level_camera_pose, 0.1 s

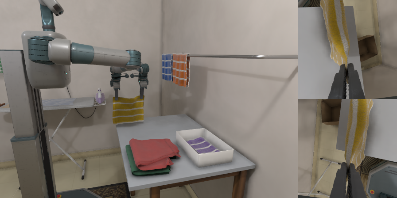R -261 346 1422, -9 93 37, 22 38 -90, 6. L -64 346 1472, -9 93 37, -23 -38 90, 6. Base. Camera 1392, 0 24 97, 100 0 0
R435587606491593537522538410006 L484587618491593537477462590006 B500500500

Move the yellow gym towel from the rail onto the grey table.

R436591601490592538522539410006 L485591613491592538479461589004
